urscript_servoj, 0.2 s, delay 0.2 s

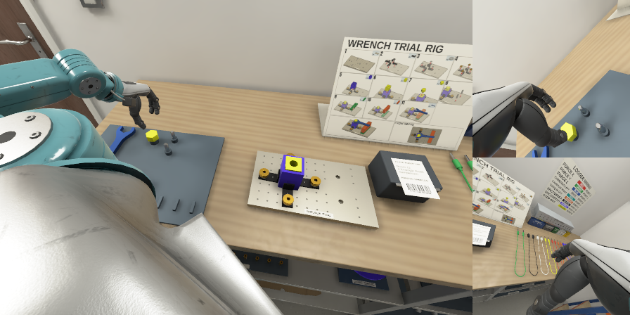R joints 145 50 -124 100 94 -64 46, 537 -279 345, 1 1 -100, 100 0 1, 96, tips 15 -12 123, 21 106 124, 4 106 125. L joints 97 135 -103 124 61 -46 36, 229 602 117, 4 2 -100, -81 -58 -4, 50, tips 15 -15 125, 24 -79 126, 6 -80 126. Torso joints 346. Base. Head 50 50. Camera 105 59 518, 42 49 -76, 76 -65 0
servoj([2.5235, 0.8790, -2.1581, 1.7378, 1.6393, -1.1256, 0.8104]) # right
rq_move(0) # right
set_thumb([0.015, -0.012, 0.123]) # right
set_index([0.021, 0.106, 0.124]) # right
set_middle([0.004, 0.106, 0.125]) # right
servoj([1.6950, 2.3524, -1.7929, 2.1641, 1.0609, -0.8097, 0.6241]) # left
rq_move(123) # left
set_thumb([0.015, -0.015, 0.125]) # left
set_index([0.024, -0.079, 0.126]) # left
set_middle([0.006, -0.080, 0.126]) # left
set_torso([0.346])
set_base([0.000, 0.000, 0.0000])
set_head([0.8682, 0.8668])

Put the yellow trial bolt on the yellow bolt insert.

servoj([2.5242, 0.8791, -2.1584, 1.7388, 1.6390, -1.1260, 0.8110]) # right
servoj([1.7738, 2.3383, -1.9644, 2.1187, 0.8443, -0.7863, 0.7981]) # left
rq_move(121) # left
set_thumb([0.015, -0.014, 0.125]) # left
set_head([0.8661, 0.8662])
